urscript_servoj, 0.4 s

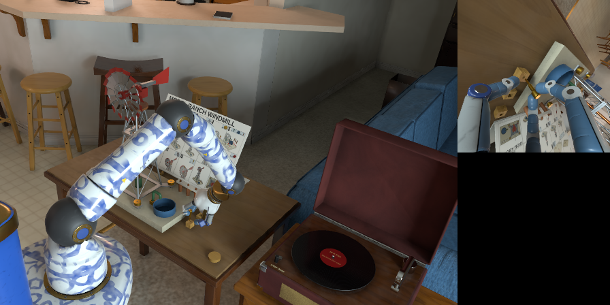R joints 24 51 -6 97 53 57 -144, 525 -81 70, 15 60 -79, 19 77 62, 25, tips 0 -35 147, 12 5 143, -12 5 143. Torso joints 539. Base. Camera -540 -582 1009, 81 29 -51, 39 -92 8
servoj([0.4146, 0.8893, -0.1078, 1.7007, 0.9166, 0.9888, -2.5143])
rq_move(210)
set_thumb([0.000, -0.035, 0.147])
set_index([0.012, 0.005, 0.143])
set_middle([-0.012, 0.005, 0.143])
set_torso([0.539])
set_base([0.000, 0.000, 0.0000])

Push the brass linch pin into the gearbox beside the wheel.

servoj([0.3964, 0.7345, -0.1069, 1.8283, 0.9570, 0.9525, -2.4282])
rq_move(236)
set_index([0.007, 0.004, 0.140])
set_middle([-0.007, 0.004, 0.140])
